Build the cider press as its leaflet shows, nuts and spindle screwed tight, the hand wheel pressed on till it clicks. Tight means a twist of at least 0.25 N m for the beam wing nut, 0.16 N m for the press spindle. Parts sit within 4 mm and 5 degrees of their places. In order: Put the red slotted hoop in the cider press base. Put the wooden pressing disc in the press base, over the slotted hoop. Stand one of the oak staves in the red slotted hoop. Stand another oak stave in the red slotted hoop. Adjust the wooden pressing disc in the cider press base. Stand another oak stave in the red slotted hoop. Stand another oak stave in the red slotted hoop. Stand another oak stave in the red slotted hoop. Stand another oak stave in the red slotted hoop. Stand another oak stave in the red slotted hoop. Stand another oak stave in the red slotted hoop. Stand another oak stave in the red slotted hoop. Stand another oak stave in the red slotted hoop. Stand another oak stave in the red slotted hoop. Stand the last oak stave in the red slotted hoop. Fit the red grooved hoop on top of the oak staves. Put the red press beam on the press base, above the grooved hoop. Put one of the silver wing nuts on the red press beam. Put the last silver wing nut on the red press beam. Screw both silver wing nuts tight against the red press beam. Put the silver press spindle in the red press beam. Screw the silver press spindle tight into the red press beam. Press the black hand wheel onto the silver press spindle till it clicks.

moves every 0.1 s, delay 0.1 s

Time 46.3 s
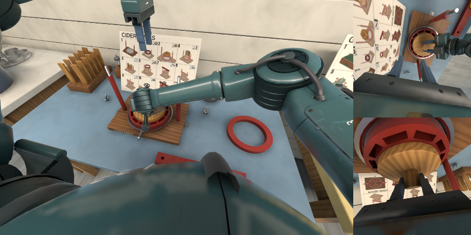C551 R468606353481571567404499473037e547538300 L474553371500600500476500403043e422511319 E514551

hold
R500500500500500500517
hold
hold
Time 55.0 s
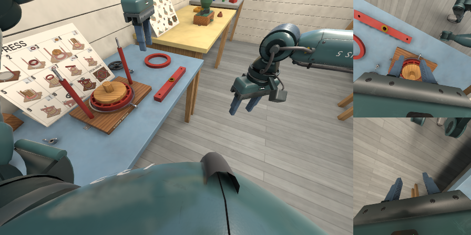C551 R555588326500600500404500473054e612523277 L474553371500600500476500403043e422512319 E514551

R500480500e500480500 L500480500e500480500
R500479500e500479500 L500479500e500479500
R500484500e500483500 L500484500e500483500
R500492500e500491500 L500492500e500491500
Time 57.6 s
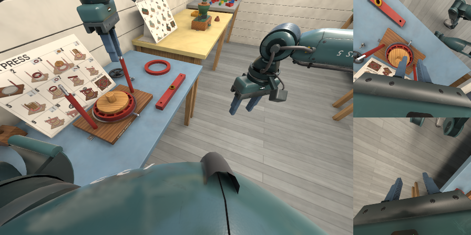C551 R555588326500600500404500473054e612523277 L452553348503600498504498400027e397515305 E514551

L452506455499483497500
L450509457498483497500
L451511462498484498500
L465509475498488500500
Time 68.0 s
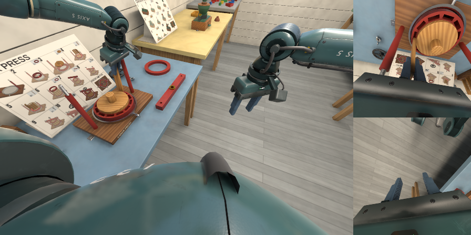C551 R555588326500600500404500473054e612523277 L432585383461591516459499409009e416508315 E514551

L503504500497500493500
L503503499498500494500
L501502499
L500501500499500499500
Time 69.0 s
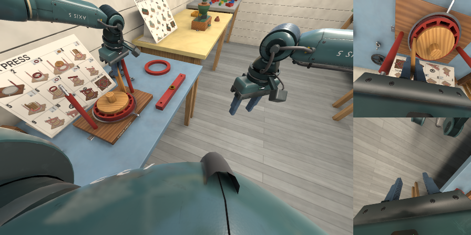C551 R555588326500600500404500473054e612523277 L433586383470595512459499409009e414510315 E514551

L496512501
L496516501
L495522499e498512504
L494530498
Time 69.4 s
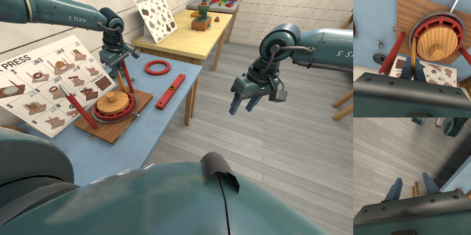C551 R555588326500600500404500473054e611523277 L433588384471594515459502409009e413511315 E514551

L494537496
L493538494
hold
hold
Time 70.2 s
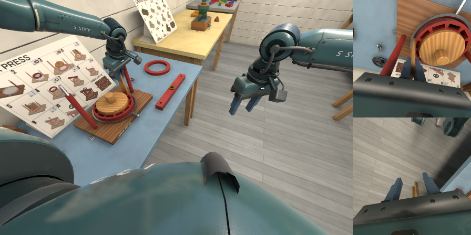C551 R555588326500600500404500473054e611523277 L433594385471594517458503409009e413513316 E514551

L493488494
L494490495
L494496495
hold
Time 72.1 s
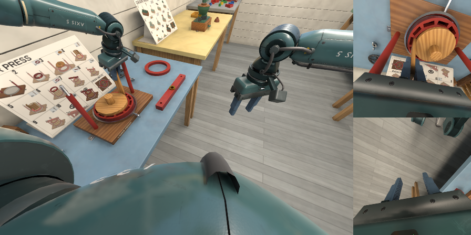C551 R555588326500600501404500473054e611523278 L431589381469594513459499409010e411511314 E514551

hold
L498507500
L498499500
L499493500
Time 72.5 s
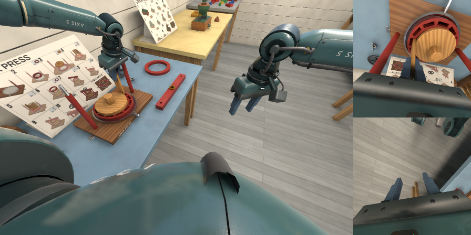C551 R555588326500600500404500473054e611523277 L431590380470595512459499409010e411511314 E514551

L500488500
L501490500
L500495500
hold
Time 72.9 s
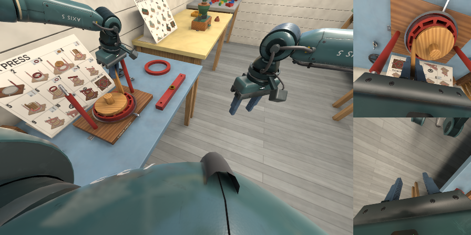C551 R555588326500600500404500473054e612523277 L431587380470595512459499409009e410509313 E514551

hold
hold
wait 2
L502506504
L503511508
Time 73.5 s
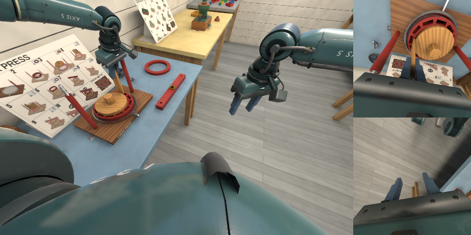C551 R555588326500600500404500473054e612523277 L431587380470595512459499409009e410509312 E514551

L503514507
L502514504e502511506
L500517502e501511505
L498521501
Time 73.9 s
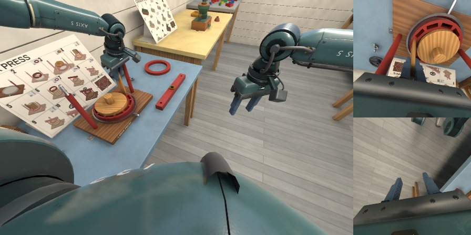C551 R555588326500600500404500473054e612523277 L433592382471595512459499409009e412512315 E514551

L499513501
L499505500
hold
hold
L499504500500500500517
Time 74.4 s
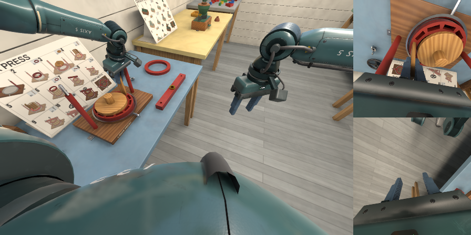C551 R555588326500600500404500473054e611523277 L433596382470595512459499409009e413514316 E514551

L499503500
hold
L499499500
L499484500
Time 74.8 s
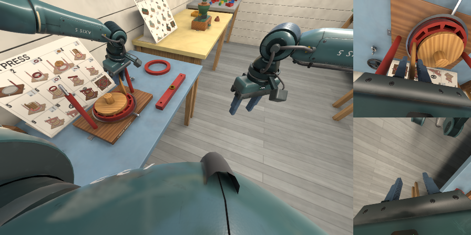C551 R555588326500600500404500473054e612523277 L433596382471595513459500409026e413514316 E514551

L499465500
L496446498500498500500
L491439493499496499500
L479445483498491498500e482483479
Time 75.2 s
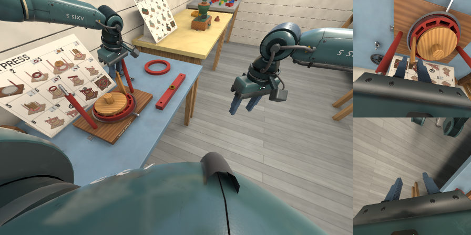C551 R555588326500600500404500473054e612523277 L432587382470595512459499409026e412508313 E514551

L466456472497485498500e473489475
L456473463496480499500e467496471
L451488459496478499500
L448499456495477500500
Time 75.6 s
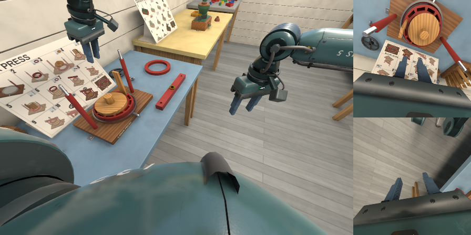C551 R555588326500600500404500473054e612523277 L418564371471596503479497402026e401503302 E514551

L449504453495476501500
L451507451495475502500
L454509450495476503500e470520465
L460511452495478504500e477514466
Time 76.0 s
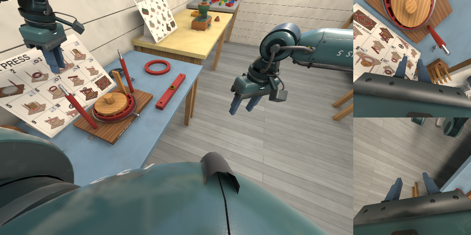C551 R555588326500600500404500473054e612523277 L397564351472595488514491401026e385509287 E514551

L466512455496481504500e483509468
L468513456496481504500e486506468
L469514455495481505500e491498469
L468515453495481506500e500481470
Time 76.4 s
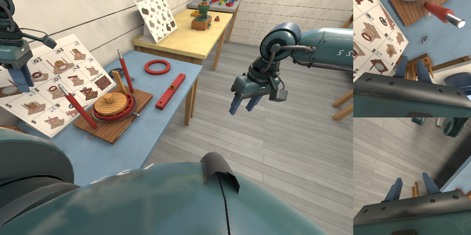C551 R555588326500600500404500473054e612523277 L381569331474593474543488411026e377515272 E514551

L465515449495480507500e506473470
L462515446495478508500
L461516445495478509500
L462516445495479510500
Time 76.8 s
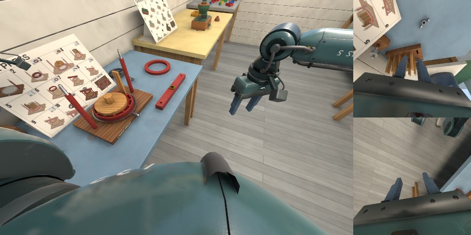C551 R555588326500600500404500473054e612523277 L366575310475588460569488429026e378506259 E514551

L462515445495479511500
L464514449495480511500
L471511460496485509500
L481508473497491507500
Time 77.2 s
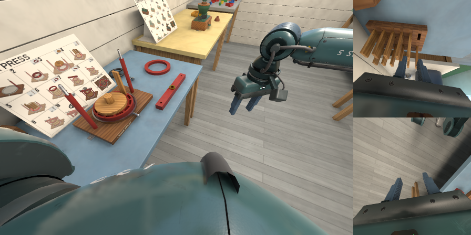C551 R555588326500600500404500473054e612523277 L349582286477581447589496455026e380501253 E514551

L490503487498495504500
L496501496
L499501499
hold
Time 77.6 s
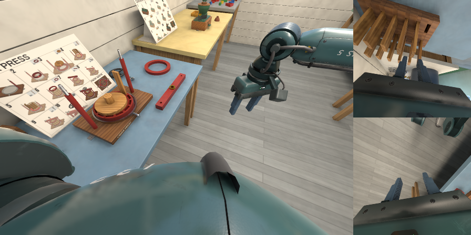C551 R555588326500600500404500473054e612523277 L344584279477578442593500464026e380500252 E514551

hold
hold
hold
L500510497503499500500
L499520494506498499500
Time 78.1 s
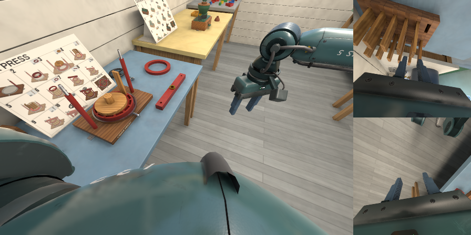C551 R555588326500600500404500473054e612523277 L344584278477578442593500463026e381500252 E514551

L499522496505499499500
L500518499
L501511500
hold
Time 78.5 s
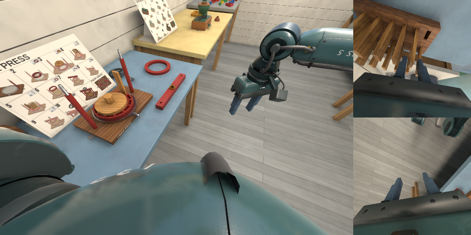C551 R555588326500600500404500473054e612523277 L344593277478582446594501465026e379502251 E514551

hold
L499500500500500500474
hold
L500500500
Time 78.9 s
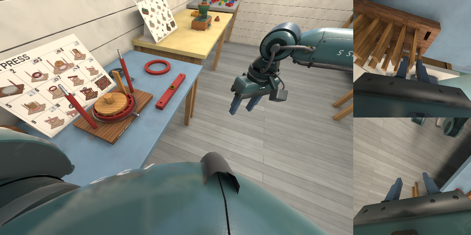C551 R555588326500600500404500473054e612523277 L344594277478582446593501465018e379503252 E514551

hold
hold
hold
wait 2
L500482500
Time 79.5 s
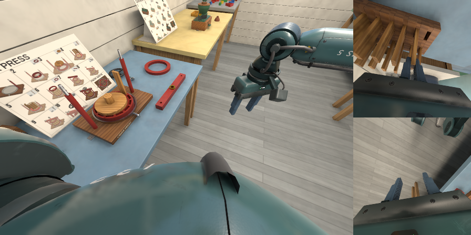C551 R555588326500600500404500473054e612523277 L344594277478582447593502465009e379503252 E514551

L501464502500499500500
L509452510501496500500e509485489
L517452520502492500500
L529469534502487499500
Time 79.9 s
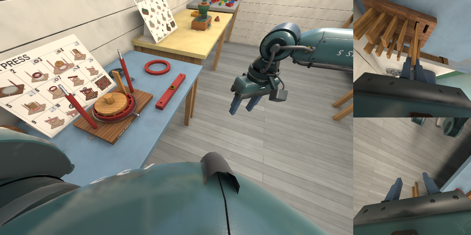C551 R555588326500600500404500473054e612523277 L346578280480582447595502468009e382498248 E514551

L539487547502483498500
L544498553502480498500
L545501553502479499500
L545501552501480499500
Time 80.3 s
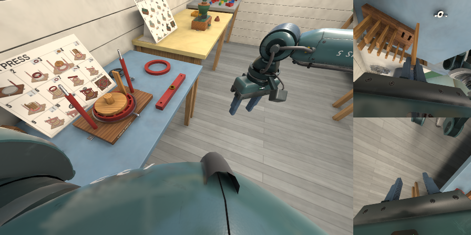C551 R555588326500600500404500473054e612523277 L360572297493584447599502490009e381500258 E514551

L545501552500480498500
L542502549499480498500e503519542
L539501547498481499500e511510543
L538500546498482499500e519503544
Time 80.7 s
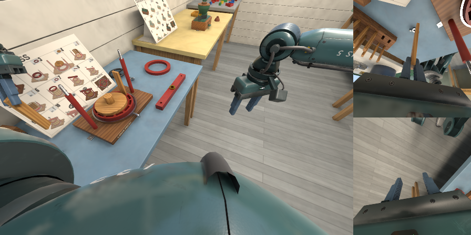C551 R555588326500600500404500473054e612523277 L381572322512584447598500522009e380509275 E514551

L538500546498482499500e525499544
L540500548497481499500
L542500551496480498500
L536506545497484498500
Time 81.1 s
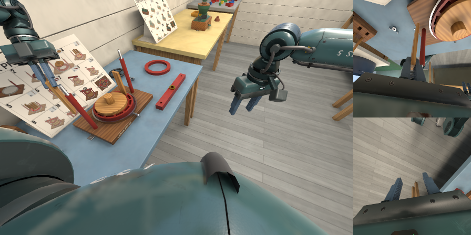C551 R555588326500600500404500473054e612523277 L399571342527581448588501547009e391509295 E514551

L522517528498490499500
L509520511
L502512503500498500500
L500504501
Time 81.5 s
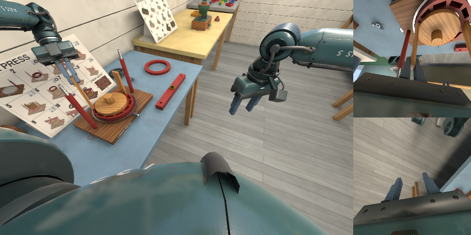C551 R555588326500600500404500473054e612523277 L407577352534579449582501557009e400514308 E514551

hold
L500501500
hold
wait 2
L501505500
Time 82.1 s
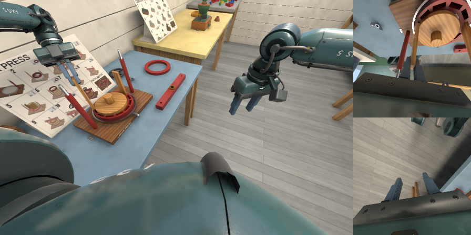C551 R555588326500600500404500473054e612523277 L407578352534579450582501558009e400515308 E514551

L503510500
L503514500
L502514500
L500516500
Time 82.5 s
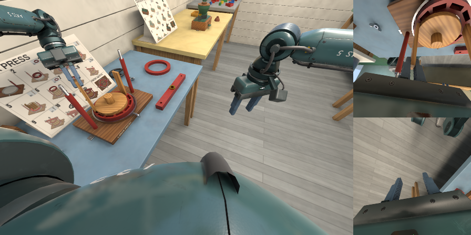C551 R555588326500600500404500473054e612523277 L408582352534579449582502558009e400516309 E514551

L499520500
L498521500
hold
hold
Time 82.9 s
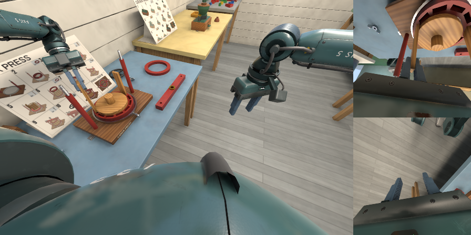C551 R555588326500600500404500473054e611523278 L408584353534579449582502557010e401518311 E514551

hold
L499504500
L499496500
L499490500
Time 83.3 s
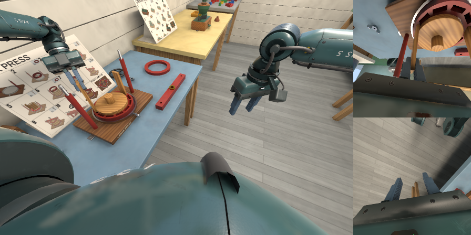C551 R555588326500600500404500473054e612523277 L408584352534579449582502558009e401518310 E514551

L500486500
L500490500
hold
L500499500
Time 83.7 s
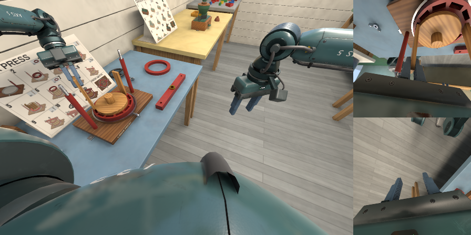C551 R555588326500600500404500473054e612523277 L408580352534579450582501558009e400515308 E514551

hold
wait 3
L501505499
L501511498
L501515498
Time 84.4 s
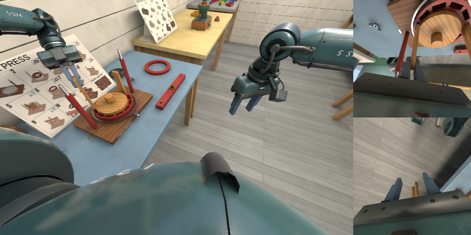C551 R555588326500600500404500473054e612523277 L408581352534579450582501558009e400515308 E514551

L501515499
L500516500
L499517500
L499512500
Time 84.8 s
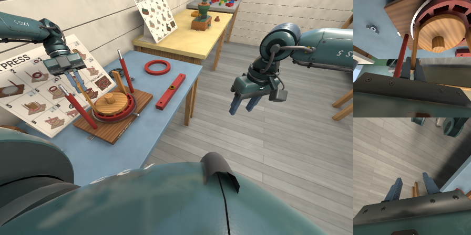C551 R555588326500600500404500473054e612523277 L409587351534579449582501558009e400518309 E514551

L500504501
hold
hold
L500500502
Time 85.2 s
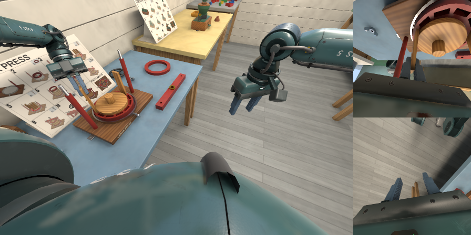C551 R555588326500600500404500473054e612523277 L409590351535579449582501558009e400519310 E514551

L500500503
L501500504
L502499504
hold
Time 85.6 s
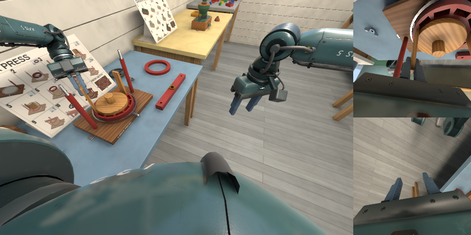C551 R555588326500600500404500473054e612523277 L409590352534579449582502557009e401520311 E514551

hold
L501499502
hold
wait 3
L501499501501499499517
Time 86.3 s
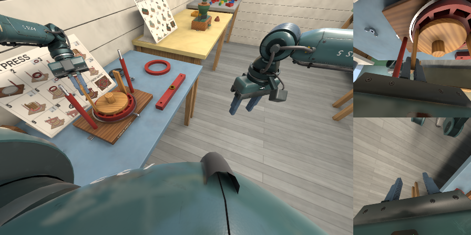C551 R555588326500600500404500473054e612523277 L409590352534579449582502557009e402520311 E514551

hold
L500499500
L500496500
L500482500501501500500
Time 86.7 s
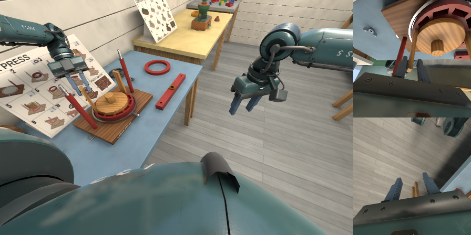C551 R555588326500600500404500473054e612523277 L409590352535579450581501558026e401520311 E514551

L501468501503503500500
L507466503510510499500
L512473506518519498532
L514482508522524498500
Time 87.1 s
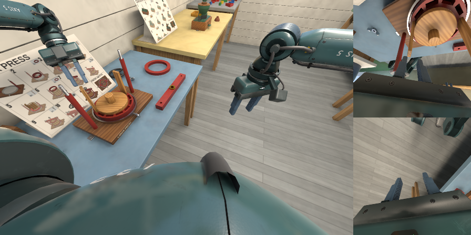C551 R555588326500600500404500473054e612523277 L411578354530584455587495549026e400513307 E514551

L514490509522525499500
L514495509520526501500
L515498509519526502500
L515503510519527504500e494495490
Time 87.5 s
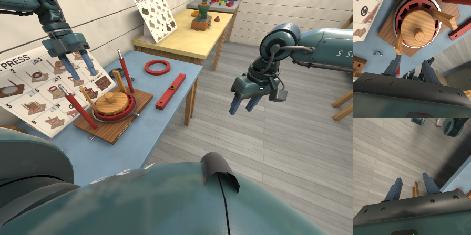C551 R555588326500600500404500473054e612523277 L417574357517595475599485508058e397505299 E514551

L514510509518527505500
L513525509515525506500
L511538508513522506500
L507539504508514504500
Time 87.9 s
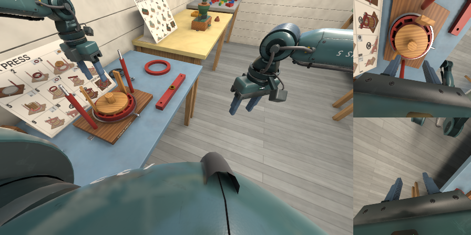C551 R555588326500600500404500473054e612523277 L423581362503600495594496467058e396503297 E514551

L502532501503506501500
L500518500501501500500
L500507500
L500501500
